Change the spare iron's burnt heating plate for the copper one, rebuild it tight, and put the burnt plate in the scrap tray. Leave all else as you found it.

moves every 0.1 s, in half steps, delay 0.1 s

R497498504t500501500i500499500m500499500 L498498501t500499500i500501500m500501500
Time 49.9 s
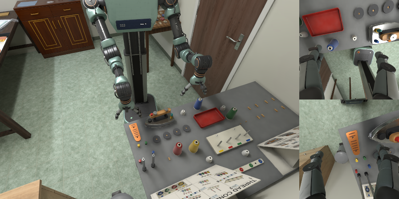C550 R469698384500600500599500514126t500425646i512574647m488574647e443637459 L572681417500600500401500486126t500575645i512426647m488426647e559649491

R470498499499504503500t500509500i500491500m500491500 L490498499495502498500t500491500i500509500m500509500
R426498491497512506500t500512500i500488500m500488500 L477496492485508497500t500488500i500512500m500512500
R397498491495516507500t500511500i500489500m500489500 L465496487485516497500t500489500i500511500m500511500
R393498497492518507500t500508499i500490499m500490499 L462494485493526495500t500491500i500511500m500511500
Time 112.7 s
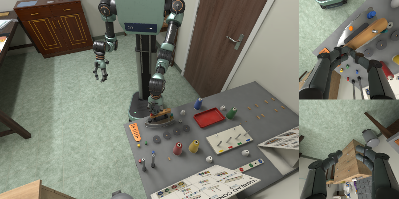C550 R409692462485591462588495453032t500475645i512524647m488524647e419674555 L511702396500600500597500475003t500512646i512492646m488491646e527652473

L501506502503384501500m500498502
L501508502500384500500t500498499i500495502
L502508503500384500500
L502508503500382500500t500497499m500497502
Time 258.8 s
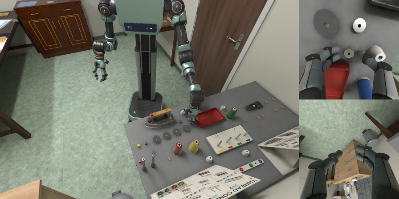C550 R408692463485591462588495453032t500475645i512524647m488524647e418674556 L573734402500600500451500587044t500531645i512469646m488470647e565657480

hold
hold
Lt500492500i500508500m500508500
Lt500488500i500512500m500512500
Lt500488500m500512500
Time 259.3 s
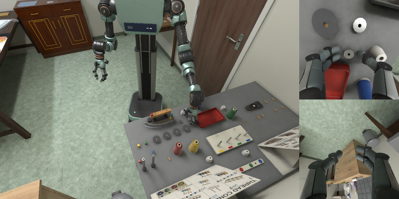C550 R408692463485591462588495453032t500475645i512524647m488524647e418674556 L573734402500600500451500587042t500530646i512470646m488471647e565657480

Lt500489500i500512500m500512500
Lt500496499i500502499m500503499
Lt500490496i500507498m500508497
Lt500482491i500512495m500514494
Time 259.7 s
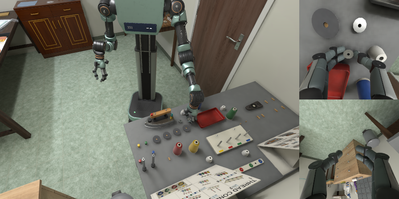C550 R408692463485591462588495453032t500475645i512524647m488524647e418674556 L573734402500600500451500587019t500518646i512482647m488482647e565657480

Lt500478489i500516494m500517493
Lt500480490
Lt500483493m500516494
Lt500487495i500511496m500513495
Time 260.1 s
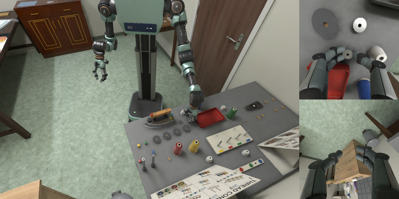C550 R408692463485591462588495453032t500475645i512524647m488524647e418674556 L573734402500600500451500587016t500515644i512483646m488482646e565657480

hold
L500488500m500513496
L500474500m500512496
L494454501
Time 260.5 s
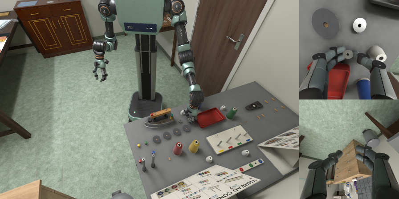C550 R408692463485591462588495453032t500475645i512524647m488524647e418674556 L573733402500600500451500587016t500516644i512483646m488483646e565657480

L485432502
L468420500500498500500
L444420499502496499500t500484494i500513496m500514495
L430422498502496499500t500482492i500514495m500516494
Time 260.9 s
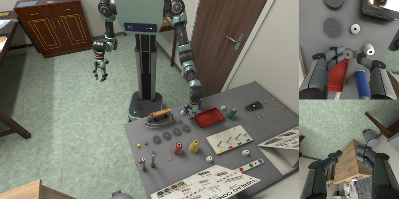C550 R409691463485591462588495453032t500475645i512524647m488524647e418674556 L568718402500600500450500587016t500516644i512483646m488483646e564659482

L426420495500494500500t500480491i500516494m500518493
L422424495500494500500
L422434495501494502500
L414450493501494502500t500482492i500514495m500515494
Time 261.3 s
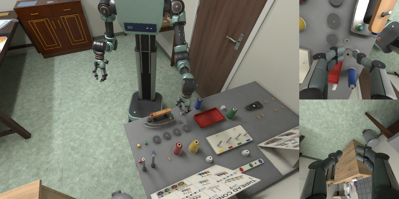C550 R408692463485591463588495453032t500475645i512524647m488524647e418674556 L554704401501600500447500585015t500516645i512484646m488483646e557659480

L404476496500494500500t500486494i500510496m500512495
L397492495500492500500
L396498494500492500500
L403498494500494500500i500511496m500512496
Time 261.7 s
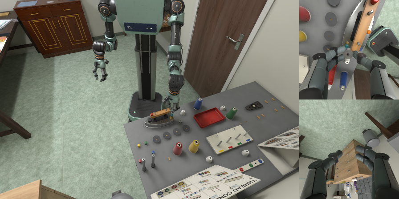C550 R408692463485591462588495453032t500475645i512524647m488524647e418674556 L534698399500600500443500582016t500516645i512483646m488483646e542658477

L420498496500494500500
L439498497
L459498500500498500500
L478498501500498500500
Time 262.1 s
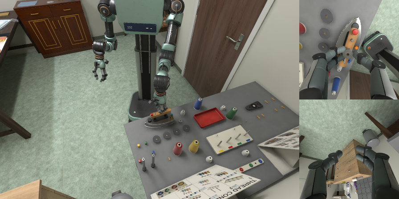C550 R408692463485591462588495453032t500475645i512524647m488524647e418674556 L516698398500600500440500580016t500516645i512483646m488483646e529654475

hold
hold
L501498502
hold
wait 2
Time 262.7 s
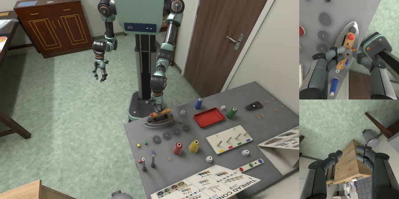C550 R408692463485591462588495453032t500475645i512524647m488524647e418674557 L512698398500600500439500579016t500516645i512483646m488483646e527653475

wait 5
L504500503
hold
hold
hold
L492498498
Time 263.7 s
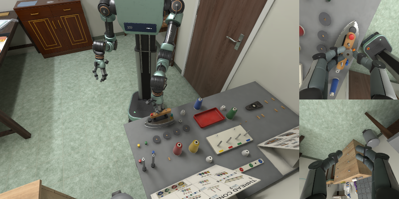C550 R408692463485591462588495453032t500475645i512524647m488524647e418674557 L513698398500600500439500579016t500516645i512483646m488483646e528653475

L484500493
L487506493
L494510497
L500506500
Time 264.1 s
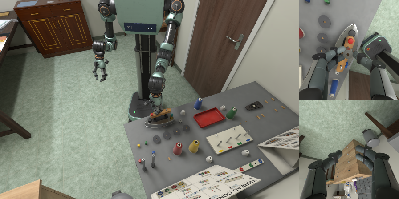C550 R408692463485591462588495453032t500475645i512524647m488524647e418674557 L510699396500600501439500579016t500516645i512483646m488483646e526652473

hold
hold
hold
L501498502t500487495m500513495
L501502502
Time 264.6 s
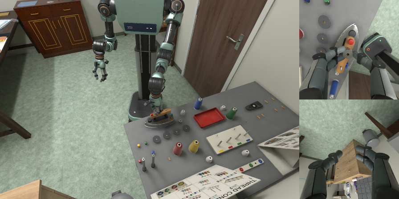C550 R408692463485591462588495453032t500475645i512524647m488524647e418674557 L510700396500600500439500579016t500516645i512483646m488483646e526652473

L501506502
L501510502
L501510502
L501508502
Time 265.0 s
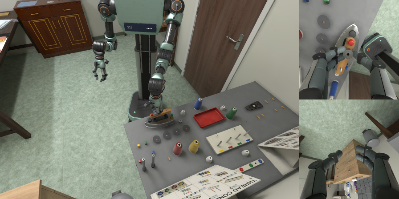C550 R408692463485591462588495453032t500475645i512524647m488524647e418674557 L510702396500600500439500579016t500516645i512483646m488483646e527652474

L501508502
L501508502
L502508503
L502504503
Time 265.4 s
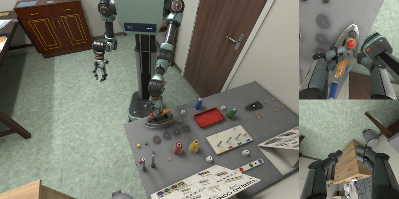C550 R408692463485591462588495453032t500475645i512524647m488524647e418674557 L510704396500600501439500579016t500517645i512484646m488483646e527652474

hold
Lm500512496
Lt500485494i500511496
L501500502t500488495i500509497m500510497
Lt500496499i500503499m500504499
L501498502t500501500i500499500m500499500
Lt500502500i500498500m500498500
L501496502t500503500i500497500m500497500
L501486502t500504500i500496500m500496500
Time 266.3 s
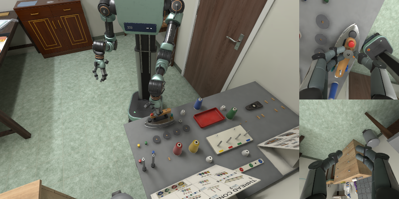C550 R408692463485591462588495453032t500475645i512524647m488524647e418674556 L510704396500600500439500579021t500519645i512482646m488481646e527652474

L503476501t500507500i500493500m500493500
L504472500m500495500
L505472502
L503482501t500501500
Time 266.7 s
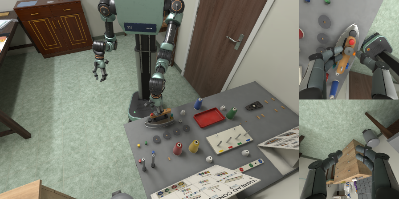C550 R408692463485591462588495453032t500475645i512524647m488524647e418674556 L511700396500600500439500579033t500526645i512476646m488476646e527652473

hold
hold
Lt500496500i500503500m500503500
Lt500495500m500504500
Li500504500
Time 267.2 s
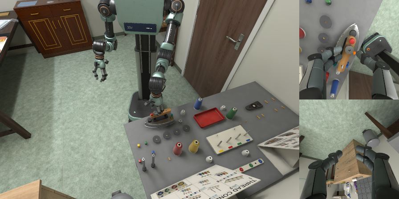C550 R408692463485591462588495453032t500475645i512524647m488524647e418674557 L511699396500600500439500579033t500525645i512475646m488476646e527651473

Lt500495500i500503500m500504500
Lt500496500i500503500m500504500
Lt500495500i500503500m500504500
Lt500496500i500503500m500504500
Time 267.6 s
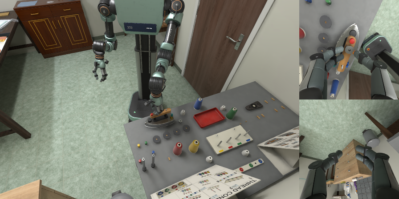C550 R408692463485591462588495453032t500475645i512524647m488524647e418674557 L511699396500600500439500579022t500519645i512479646m488480646e527651473

Lt500496500i500503500m500504500
Lt500496500i500503500m500504500
Lt500496500i500503500m500504500
Lt500496500i500503500m500504500
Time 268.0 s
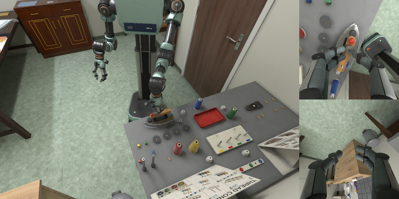C550 R408692463485591462588495453032t500475645i512524647m488524647e418674557 L511699396500600500439500579014t500515645i512482646m488485646e527651473

Li500503500m500504500
Li500503500m500504500
Li500503500
Li500503500
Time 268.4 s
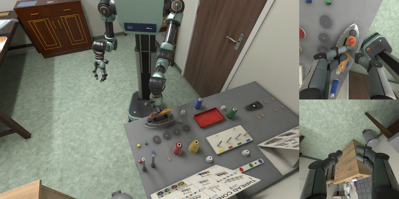C550 R408692463485591462588495453032t500475645i512524647m488524647e418674557 L511699396500600500439500579006t500511645i512486646m488489646e527651473

Li500503500
Li500499500m500499500
Lt500496498i500501499m500503499
L501498502500492500500t500500501i500502500m500500501
L501498502500454500500t500497499i500502500m500502500
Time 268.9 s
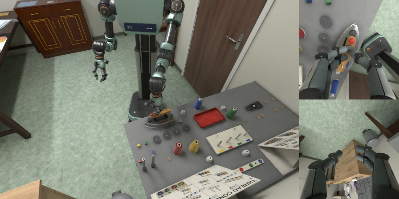C550 R408692463485591462588495453032t500475645i512524647m488524647e418674557 L511699396500600500438500579002t500509645i512488645m488491646e527651473

L501498502500416500500t500493497i500505499m500505498
L502498503498396501500t500501500i500501501m500499500
L502498503498392501500
L501498502500392500500
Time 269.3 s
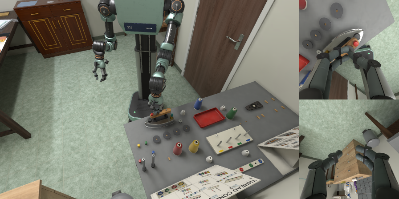C550 R408692463485591462588495453032t500475645i512524647m488524647e418674557 L511699396500600500404500528000t500507644i512491646m488493646e527652473

L501498502500400500500
L501504502500436500500
L501512502
L501514502500496500500
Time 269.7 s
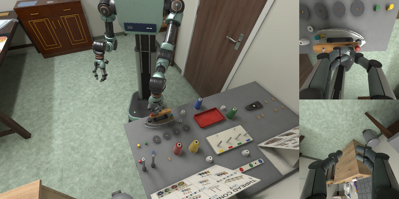C550 R408692463485591462588495453032t500475645i512524647m488524647e418674557 L511700396500600500404500471002t500510645i512490647m488491646e527652473

L501514502500508500500
L501510502500546500500
L501510502500588500500
L501510502502610499500
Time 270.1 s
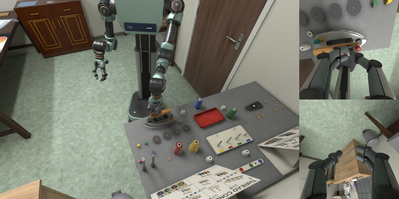C550 R408691464485591462588495453032t500475645i512524647m488524647e418674557 L511701396500600500400500492002t500510645i512490646m488491646e527652473

L502510503502612499500t500501501
L502510503500612500500
L502510503500612500500
L503510505502614499500m500499501
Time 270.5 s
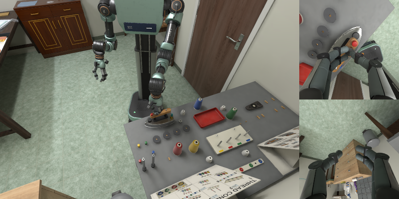C550 R408692463485591462588495453032t500475645i512524647m488524647e418674556 L511701395500600499427500568002t500510645i512490646m488491646e527652473

L503510505502614499500t500502501
L505510504502612499500
L505510504502614499500
L505510504502614499500
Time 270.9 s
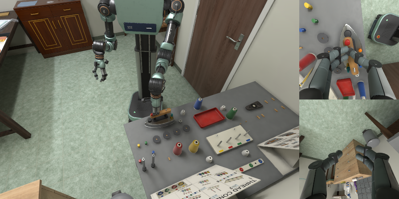C550 R408692463485591462588495453032t500475645i512524647m488524647e418674556 L511701395500600500501500600002t500510645i512491646m488491646e527652473

L505510504502612499500
L506510503500612500500t500502502
L506510503500612500500
L506510503502614499500
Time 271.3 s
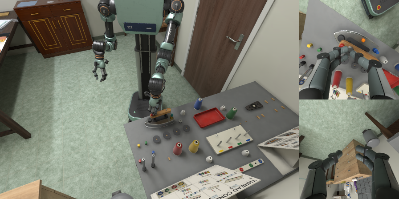C550 R408692464485591462588495453032t500475645i512524647m488524647e418674556 L510701396500600499580500560002t500509645i512490647m488491647e527652473

L505510502502616499500
L505510502502614499500t500504501
L505510502500612500500
L504510500500610500500
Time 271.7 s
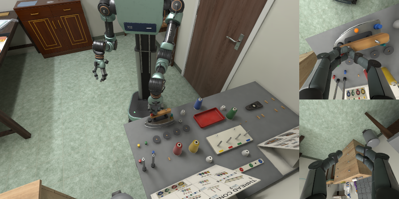C550 R408692464485591462588495453032t500475645i512524647m488524647e418674556 L511701396500600500600500491002t500509645i512490647m488490647e527651473

L505510502500614500500t500504502
L505510502500616500500t500504502
L504510503502614499500m500498501
L504510503502614499500t500505502i500501500
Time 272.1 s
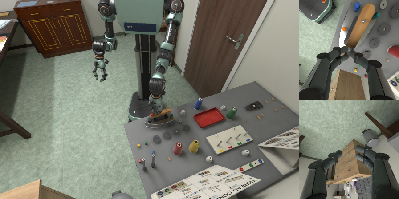C550 R408692464485591462588495453032t500475645i512524647m488524647e418674556 L511701396500600500561500421002t500510645i512490647m488491647e527652473

L504510503500606500500
L504510503500566500500
hold
hold
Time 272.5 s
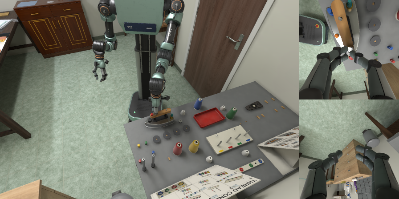C550 R408692464485591462588495453032t500475645i512524647m488524647e418674556 L511701396500600500505500400002t500510645i512490647m488491647e527652473

Lt500506502
Li500502500
L503504501
L503496501500494500500
L503496501500454500500
L504496503500412500500t500501500i500499500m500500499
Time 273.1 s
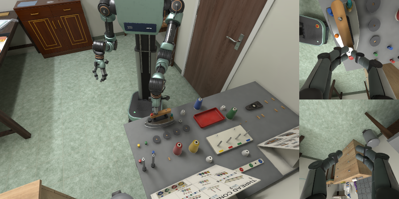C550 R408692463485591463588495453032t500475645i512524647m488524647e418674556 L511701396500600500519500402007t500515647i512492647m488489647e527652473

L502496503500392500500t500497499m500501499
L500498504500388500500t500496498
L499498503500384500500
L501498502500386500500
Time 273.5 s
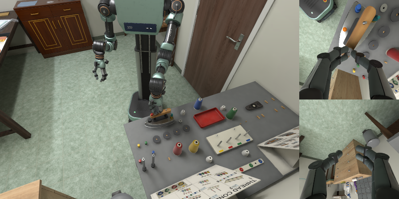C550 R408691463485591462588495453032t500475645i512524647m488524647e418674556 L511701396500600500579500439005t500512646i512491647m488490646e527652473

L500498500500386500500t500499500
L501498502500386500500
L501498502500384500500
L502498503500386500500
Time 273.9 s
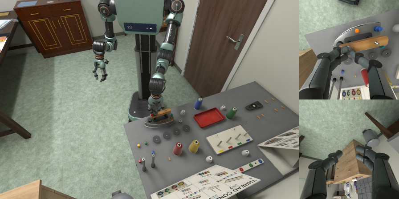C550 R408692463485591462588495453032t500475645i512524647m488524647e418674556 L511701396500600500598500519003t500511645i512490647m488490646e527652473

L501498502500386500500
L501498502500386500500
L501498502499384498500
L501498502499384498500
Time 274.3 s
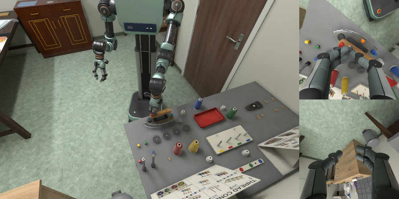C550 R408692463485591462588495453032t500475645i512524647m488524647e418674557 L511701396500600500540500592003t500511646i512490647m488490646e527652473

L499498503500386500500
L502498503498388501500
L502498503500388500500
L501498502500386500500
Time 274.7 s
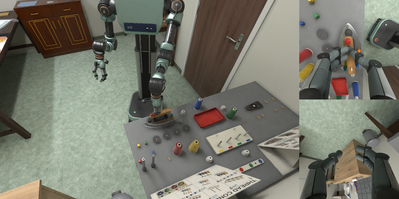C550 R408692463485591462588495453032t500475645i512524647m488524647e418674557 L511701396500600501457500590003t500511646i512490647m488490646e527652473

L500498500500388500500
L501500502500388500500
L502498503499384498500
L502498503499384498500
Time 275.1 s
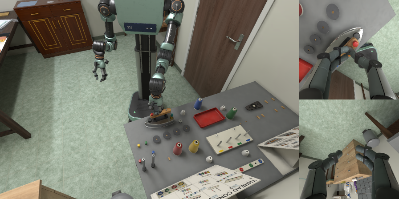C550 R408692463485591462588495453032t500475645i512524647m488524647e418674557 L511701396500600501408500538003t500511646i512490647m488490646e527651473

L501498502498386501500
L501498502498388501500
L501498502500386500500
L501498502500388500500
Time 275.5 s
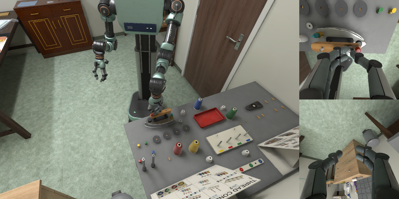C550 R408692463485591462588495453032t500475645i512524647m488524647e418674557 L511701396500600500410500456003t500511646i512490647m488490646e527652473

L501498502500386500500
L501504502500420500500
L501510502
L502510503500526500500
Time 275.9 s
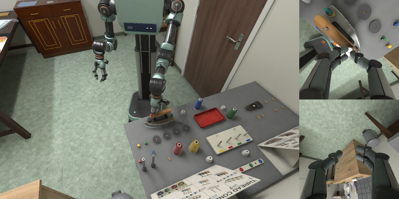C550 R408692463485591462588495453032t500475645i512524647m488524647e418674557 L511701396500600500458500409003t500510645i512490647m488490646e527652473

L502510503502580499500
L502510503502608499500
L502510503502614499500
L503510505502618499500
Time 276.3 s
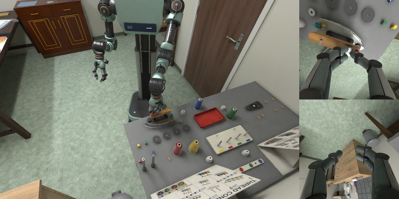C550 R408692463485591462588495453032t500475645i512524647m488524647e418674556 L511701395500600500410500456002t500510645i512490646m488490646e527651473

L503510505502616499500t500501501m500500501
L503510505502620499500
L505510504502618499500
L505510504502616499500t500501501
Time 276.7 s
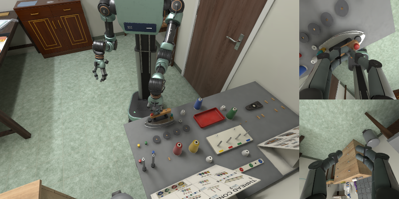C550 R408692464485591462588495453032t500475645i512524647m488524647e418674556 L511701395500600500408500540003t500510645i512490647m488491647e527651473

L505512504502616499500t500501501
L505512504502616499500
L505512504502616499500m500499500
L506512503500616500500
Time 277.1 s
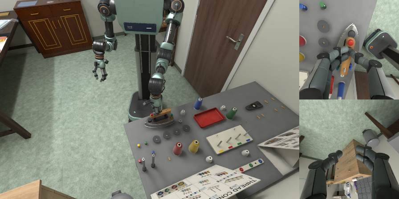C550 R408692464485591462588495453032t500475645i512524647m488524647e418674556 L510701396500600500459500591003t500511645i512490647m488491647e527651473

L506512503500618500500
L506512503502614499500
L505512502502616499500
L505512502500616500500
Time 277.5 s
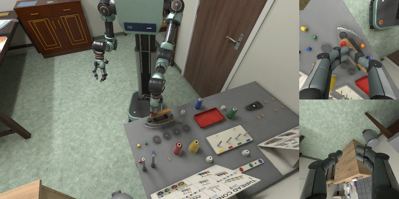C550 R408692464485591462588495453032t500475645i512524647m488524647e418674556 L510701396500600500543500591003t500510645i512490647m488491647e527651473

L505512502500616500500
L505512502500616500500
L504512500500616500500t500502501
L504512500500614500500
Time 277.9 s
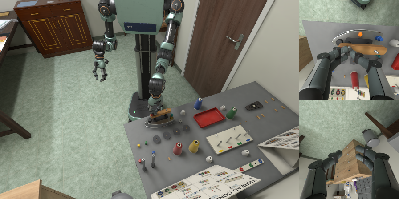C550 R408692464485591462588495453032t500475645i512524647m488524647e418674556 L511701396500600500596500527003t500510645i512490647m488490647e527651473

L504512500500614500500
L503512501500618500500
L503512501500618500500
L503512501500616500500
